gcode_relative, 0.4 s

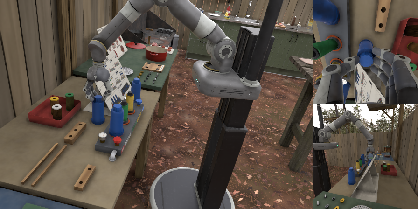R 655 -23 161, 0 0 -100, 98 -21 0, 37, tips 0 -30 175, 30 26 177, 0 31 178, -30 27 177. Base. Camera 476 1195 813, -10 -87 -48, -99 5 12

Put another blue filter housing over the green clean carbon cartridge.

G91 G1 X-0.1 Y0.2 Z60.6 A0.0 B0.0 C1.0 S21.9
M100 (thumb) 0.0 2.6 -0.7
M100 (index) 0.0 -2.4 -0.7
M100 (middle) 0.0 -3.2 -0.6
M100 (ring) 0.0 -2.9 0.3
